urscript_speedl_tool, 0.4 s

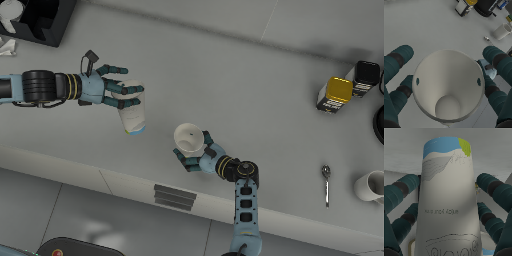R 71 1182 379, -69 48 54, -61 0 -79, 58, tips 19 -37 131, 19 37 131, -19 37 131, -19 -37 131. L -91 950 459, 84 48 27, 49 -43 -76, 71, tips 19 43 131, 19 -43 131, -19 -42 131, -19 43 131. Camera 1283, 7 94 35, 100 -7 0

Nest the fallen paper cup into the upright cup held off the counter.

speedl(in_tool([-0.020, 0.023, 0.028, -0.22, 0.01, -0.11]), a=5) # right
rq_move(122) # right
set_thumb([0.000, 0.000, 0.000]) # right
set_index([0.000, 0.000, 0.000]) # right
set_middle([0.000, 0.000, 0.000]) # right
set_ring([0.000, 0.003, -0.002]) # right
speedl(in_tool([0.003, 0.113, 0.068, -0.31, -0.03, 0.64]), a=5) # left
rq_move(93) # left
set_thumb([0.000, 0.000, 0.000]) # left
set_index([0.000, 0.000, 0.000]) # left
set_middle([0.000, 0.000, 0.003]) # left
set_ring([0.000, 0.000, 0.000]) # left
